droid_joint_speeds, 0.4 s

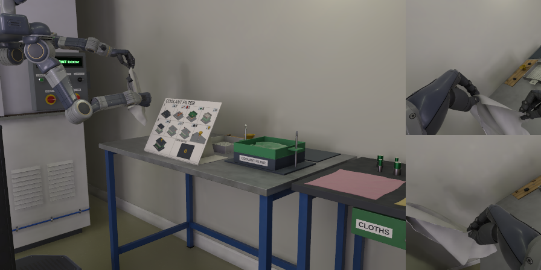R joints 38 32 -52 73 91 -24 15, 659 -93 1119, 34 93 -17, 94 -33 5, 0, tips 13 41 124, 21 46 124, 3 48 126, -13 47 122, -27 49 109. L joints 23 107 -97 86 43 -43 75, 653 -18 1294, 49 -18 -85, -80 29 -52, 0, tips 14 -39 124, 22 -51 126, 9 -54 127, -13 -47 122, -28 -49 109. Torso joints 737. Base. Camera -513 -1880 1270, 67 72 -17, 73 -68 -1

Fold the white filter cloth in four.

[0.25, 0.14, -0.24, 0.30, -0.66, -0.17, 0.45, 1.00, 0.000, 0.000, 0.000, 0.000, 0.000, 0.000, 0.000, 0.000, 0.000, 0.000, 0.000, 0.000, 0.000, 0.000, 0.000, 0.14, 0.06, 0.01, 0.17, 0.04, -0.04, 0.06, 1.00, 0.000, 0.000, 0.000, 0.000, 0.000, 0.000, 0.000, 0.000, 0.000, 0.000, 0.000, 0.000, 0.000, 0.000, 0.000, 0.001, 0.000, 0.000, 0.000]
